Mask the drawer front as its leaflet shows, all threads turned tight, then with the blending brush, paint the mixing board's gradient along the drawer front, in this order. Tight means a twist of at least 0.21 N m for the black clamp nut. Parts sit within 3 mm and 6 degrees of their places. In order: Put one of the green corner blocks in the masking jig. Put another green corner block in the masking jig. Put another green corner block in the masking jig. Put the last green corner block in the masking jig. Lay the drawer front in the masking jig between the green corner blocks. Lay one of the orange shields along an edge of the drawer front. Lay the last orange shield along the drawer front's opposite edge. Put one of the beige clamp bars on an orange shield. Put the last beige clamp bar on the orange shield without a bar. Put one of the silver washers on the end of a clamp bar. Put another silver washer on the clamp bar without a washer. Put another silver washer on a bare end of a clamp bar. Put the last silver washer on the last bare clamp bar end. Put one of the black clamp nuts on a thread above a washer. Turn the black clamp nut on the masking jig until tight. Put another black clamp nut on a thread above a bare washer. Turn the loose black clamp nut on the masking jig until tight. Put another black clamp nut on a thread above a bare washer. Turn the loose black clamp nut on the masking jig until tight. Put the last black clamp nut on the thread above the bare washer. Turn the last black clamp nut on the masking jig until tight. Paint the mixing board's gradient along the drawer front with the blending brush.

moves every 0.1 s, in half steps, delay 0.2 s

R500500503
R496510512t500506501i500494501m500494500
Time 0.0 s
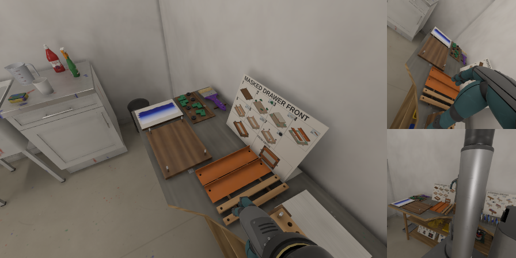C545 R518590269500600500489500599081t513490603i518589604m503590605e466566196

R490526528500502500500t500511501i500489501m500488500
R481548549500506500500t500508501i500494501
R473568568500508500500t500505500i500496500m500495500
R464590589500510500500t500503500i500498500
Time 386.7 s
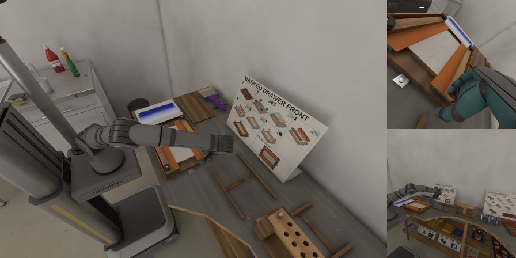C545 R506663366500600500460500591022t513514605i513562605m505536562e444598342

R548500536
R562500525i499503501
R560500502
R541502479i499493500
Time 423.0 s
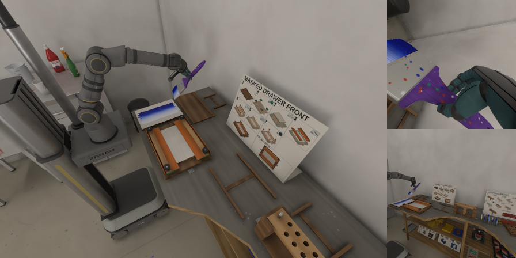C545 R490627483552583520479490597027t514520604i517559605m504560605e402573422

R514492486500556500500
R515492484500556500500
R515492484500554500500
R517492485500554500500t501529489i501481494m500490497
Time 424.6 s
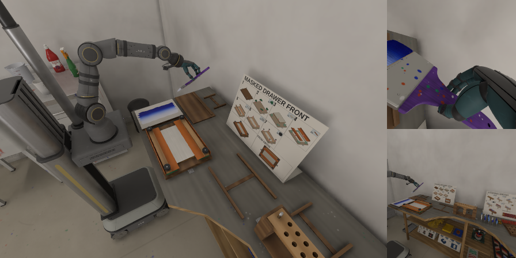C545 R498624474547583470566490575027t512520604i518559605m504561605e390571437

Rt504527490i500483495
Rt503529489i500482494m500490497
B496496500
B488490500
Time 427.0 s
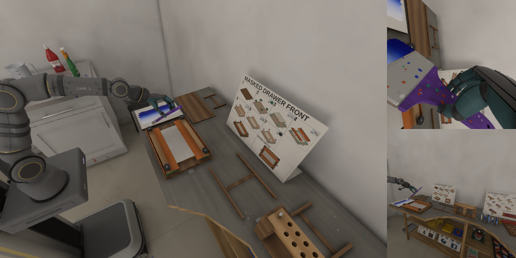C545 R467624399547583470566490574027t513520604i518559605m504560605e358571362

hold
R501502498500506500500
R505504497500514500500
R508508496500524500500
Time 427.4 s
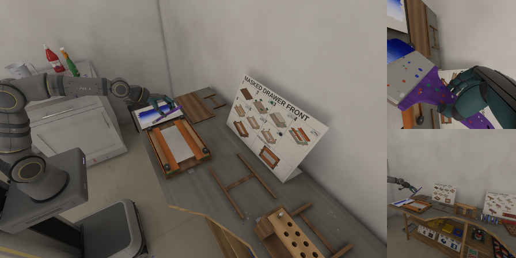C545 R467624399547583470566490574027t513520604i518559605m504560605e358571362

R512512494500534500500
R514520493500542500500
R514526493500546500500
R512542494500544500500
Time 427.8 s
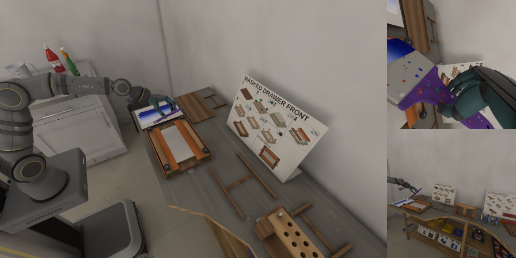C545 R468626398543583464575490565027t513520604i518559605m504560605e358573367

R511556496501538498500
R508560496501526498500
R505554497
R503536497
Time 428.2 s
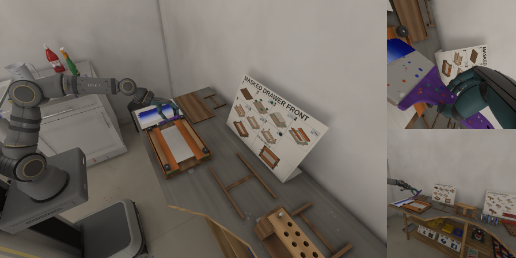C545 R469632397534583456587490547027t514520604i518559605m504560605e358580377

hold
hold
hold
hold
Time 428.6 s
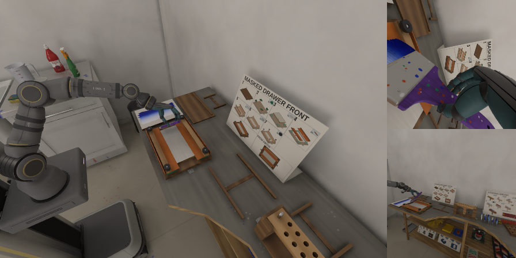C545 R470638397532583455589489544027t514520604i518559605m504560605e359583381

hold
hold
hold
R500500497
hold
hold
R501498498
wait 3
R501512498
R500524497
R498534499
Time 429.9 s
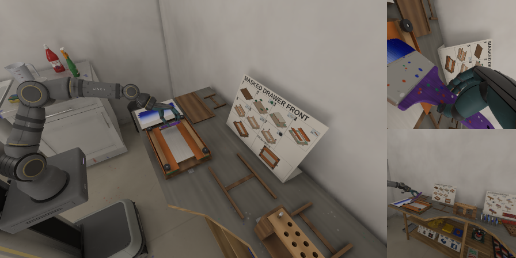C545 R470638396532583455589489544027t514520604i518559605m504560605e359583381

R498536499
R500534500
R501530498
R504528493
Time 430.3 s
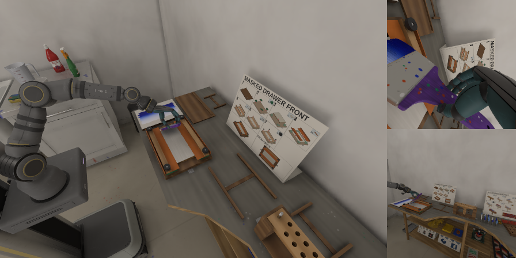C545 R469642396532583455589489544027t514520604i518559605m504560605e359585383

R508524484
R517518467
R523510449
R530504434
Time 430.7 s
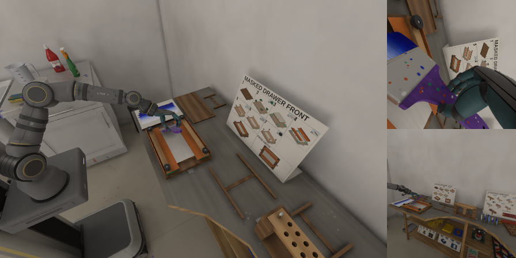C545 R470647396532583455589489544027t514520604i518559605m504561605e360586384

R534500427
R536498424
R538498422
R538498422
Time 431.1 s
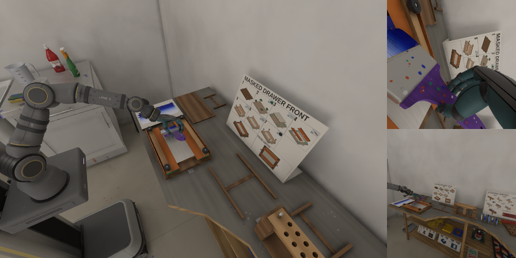C545 R474648388532583455589489544027t514520604i518559605m504561605e364585381

R538500422
R538498422
R536498424
R536498424
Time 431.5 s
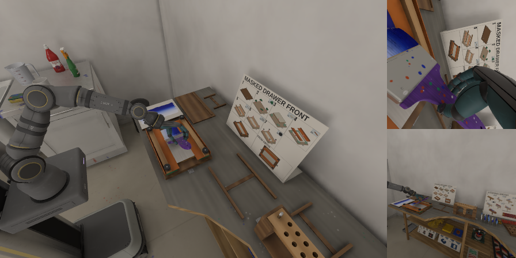C545 R479648377532583455589489544027t514520604i518559605m504561605e369583375

R536498424
R538498422t502528489m500489496
R536498421
R538498422
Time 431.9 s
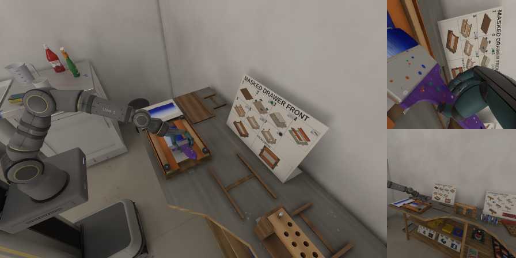C545 R485648365532583455589489544027t514520604i518559605m504561605e374583368

R536498424
R536498424
R536500424
R536498421
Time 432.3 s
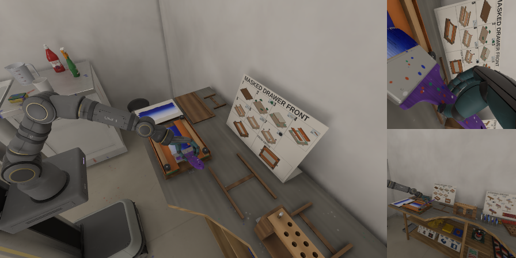C545 R491648354532583455589489544027t513520604i518559605m504561605e380583360

R535496425
R529480439
R521464455
R514448470
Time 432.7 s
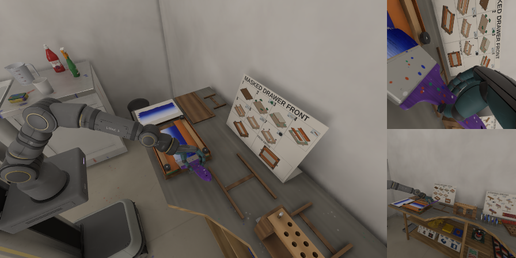C545 R496648343532583455589489544027t513520604i518559605m504561605e385584352

R509440479
R506430487498500499500
R504422493
R500426497
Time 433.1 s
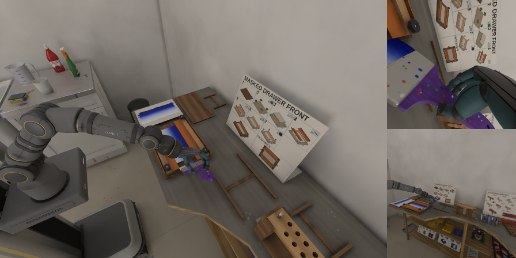C545 R499642337532583455589489544027t513520604i518559605m504560605e386584347

R500436500t503530489i499481494
R500458500
hold
hold
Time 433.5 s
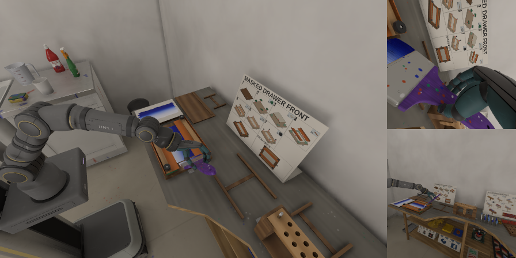C545 R499631336532583454589489544027t513520604i518559605m504560605e384583345

Rt503528489i499482494
hold
hold
R500498500
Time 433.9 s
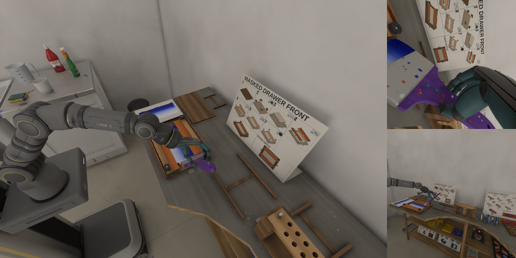C545 R500629336532583454589489544027t513520604i518559605m504560605e384583345

R499498502
R493496515
R485492531
R473492555
R462492578
R453498599
R446498613
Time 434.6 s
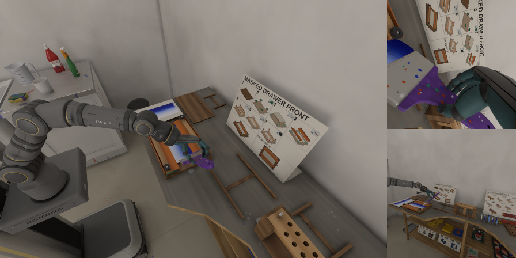C545 R498628339533583454589489544027t513520604i518559605m504560605e382581347

R443498621
R440498624
R440498624
R440498624
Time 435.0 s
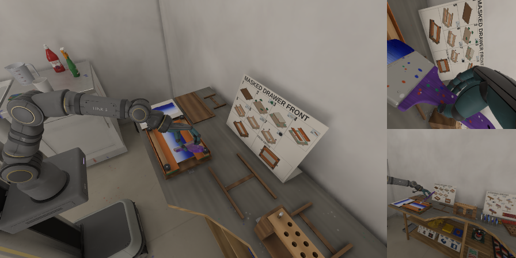C545 R490628355533583454589489544027t513520604i518559605m504560605e376578355

R442498625
R440500624
R441502622502500501500e461508554
R444508617e465510552
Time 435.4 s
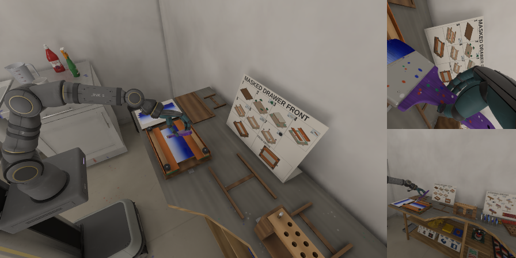C545 R481628374533583454589489544027t513520604i518559605m504560605e369576363

R454528597
R466548573
R480556540
R489552520
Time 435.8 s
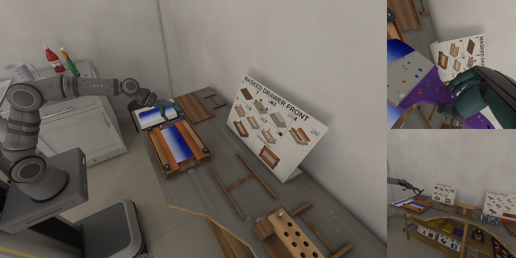C545 R473629391532583455589489544027t513520604i518559605m504560605e363577371

R495536506
hold
R500508500
hold
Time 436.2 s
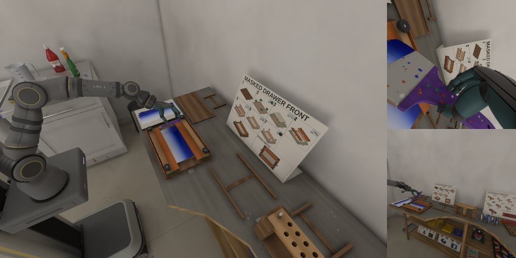C545 R470637397532583455589489544027t513520604i518559605m504560605e362580375

hold
hold
R501512498
R501524498
R501534498
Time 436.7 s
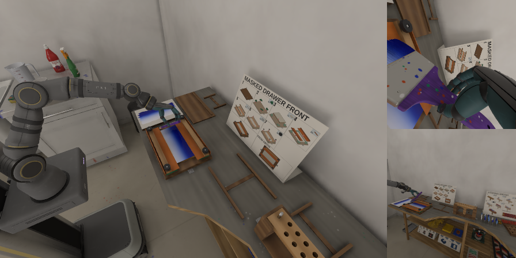C545 R470638397532583455589489544027t513520604i518559605m504560605e362580376

R500534500
R500532500
R500530497
R504528493
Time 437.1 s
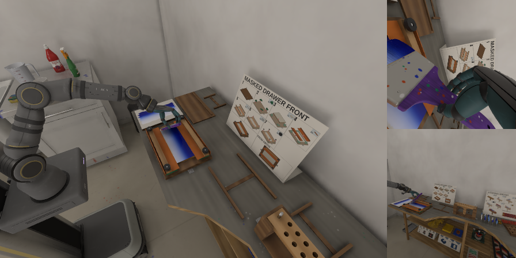C545 R470642397532583455589489544027t513520604i518559605m504560605e362581377

R507526485
R517518467
R523510449
R530504434
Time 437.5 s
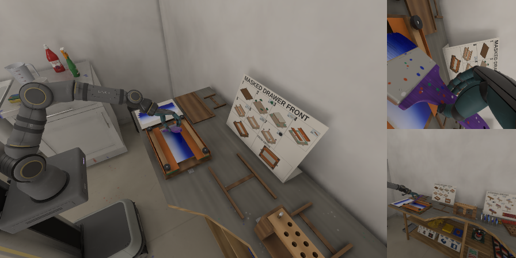C545 R470647396532583455589489544027t513520604i518559605m504560605e363583379

R535500425
R536500424
R536500424
R538498422
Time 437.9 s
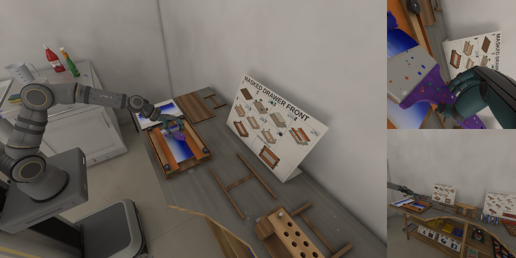C545 R474648388532583455589489544027t513520604i518559605m504560605e366582376

R538498422
R538498422
R538498422
R536498424
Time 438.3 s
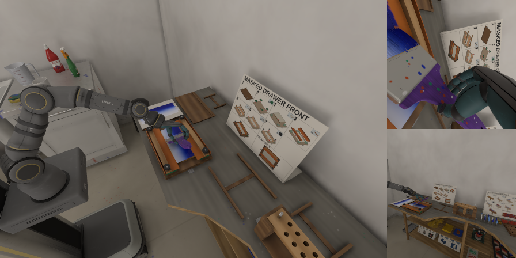C545 R480648377532583455589489544027t513520604i518559605m504560605e371582371

R535498423
R536498424
R536498424
R538500422
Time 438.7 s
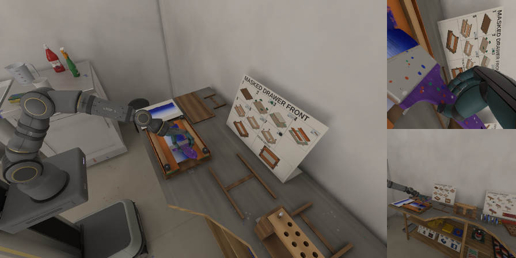C545 R485648366532583455589489544027t513520604i518559605m504560605e376581365

R538500422
R536500421
R536498424
R535498423
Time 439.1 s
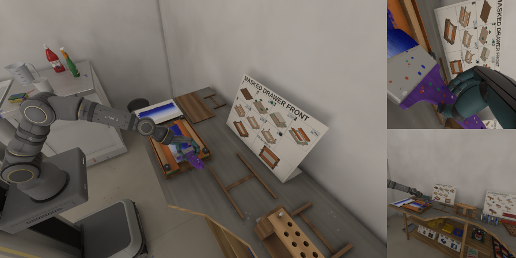C545 R491648354532583455589489544027t513520604i518559605m504560605e381582357

R535496425
R529480439
R521464455
R514448470
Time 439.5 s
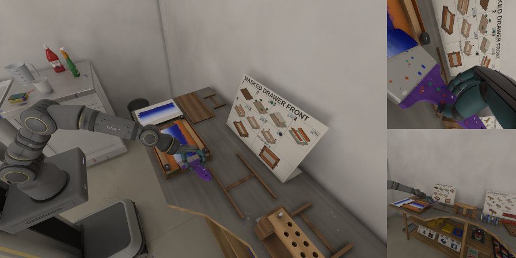C545 R496648343532583455589490544027t513520604i518559605m504560605e385584349

R509438479
R506430487
R504422493
R503426497
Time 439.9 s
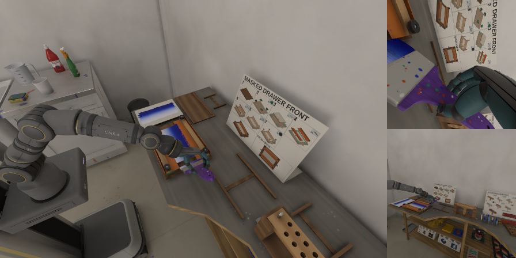C545 R499642337532583455589489544027t513520604i518559605m504560605e386584343

R501436498
R500458500
R500476500
hold
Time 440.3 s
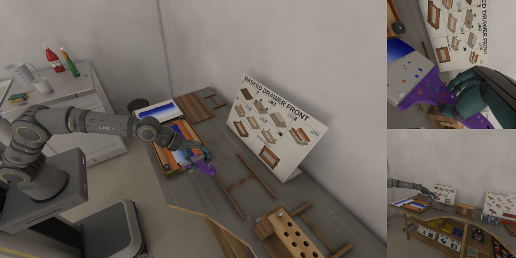C545 R500632336532583455589489544027t513520604i518559605m504560605e385583342

hold
hold
hold
R493496515
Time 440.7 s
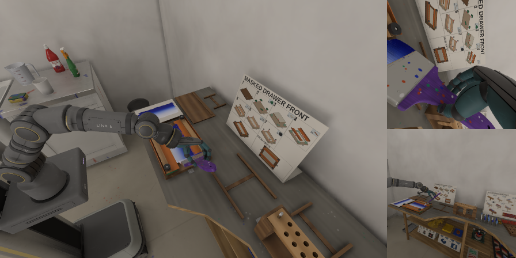C545 R500629336532583455589489544027t513520604i518559605m504560605e385583341

R485494531
R472494557
R461494579501498498500
R450496599
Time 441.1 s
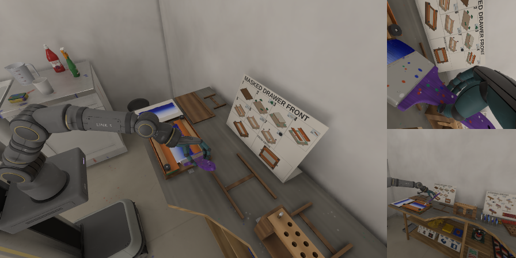C545 R499628338532583455589489544027t513520604i518559605m504560605e384582342

R445498612501498498500
R441498620501498498500
R440498621501498498500
R438498623501498498500
